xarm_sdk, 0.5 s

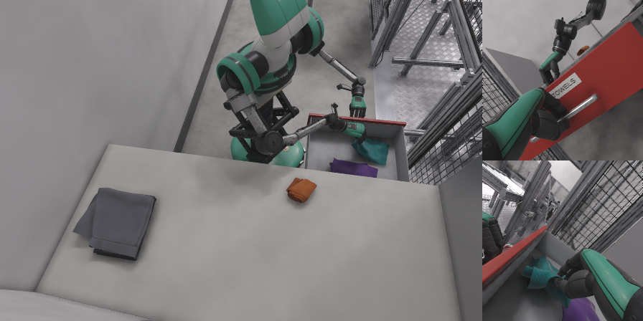R 498 169 788, 32 25 -92, 75 53 40, 0, tips 19 42 124, 20 56 126, 2 50 125, -13 47 122, -27 49 109. L 395 281 721, 37 -52 -77, -44 63 -64, 0, tips 16 -39 124, 22 -52 125, 5 -50 125, -14 -54 122, -29 -54 110. Base. Camera 709 -722 1950, -40 29 -87, 68 72 -8
right.set_servo_cartesian([497.8, 168.7, 788.2, 156.5, -1.0, 125.5])
right.set_gripper_position(0)
right.move_thumb(19.0, 41.6, 123.8)
right.move_index(19.9, 56.0, 126.1)
right.move_middle(1.6, 49.9, 125.2)
right.move_ring(-12.5, 47.3, 121.7)
right.move_little(-27.1, 49.0, 109.4)
left.set_servo_cartesian([394.8, 281.1, 721.5, -140.3, 0.4, -145.2])
left.set_gripper_position(0)
left.move_thumb(15.5, -39.3, 123.5)
left.move_index(21.8, -51.9, 124.7)
left.move_middle(4.5, -50.4, 124.7)
left.move_ring(-13.6, -53.7, 121.7)
left.move_little(-28.5, -54.1, 110.0)
base.move(0.0, 0.0, 0.0)

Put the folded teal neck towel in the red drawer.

right.set_servo_cartesian([488.6, 162.4, 780.8, 157.7, -1.7, 126.1])
right.move_thumb(21.1, 77.0, 103.3)
right.move_index(19.5, 32.0, 114.8)
right.move_middle(4.5, 39.9, 119.8)
right.move_ring(-12.5, 47.3, 121.8)
right.move_little(-27.0, 49.0, 109.4)
left.set_servo_cartesian([395.6, 282.8, 724.9, -140.1, -0.6, -144.6])
left.set_gripper_position(1)
left.move_thumb(17.3, -74.6, 104.5)
left.move_index(20.1, -39.5, 119.3)
left.move_middle(4.6, -48.2, 123.5)
left.move_ring(-12.6, -52.4, 121.3)
left.move_little(-26.6, -46.8, 107.6)
base.move(0.0, 0.1, 0.0)
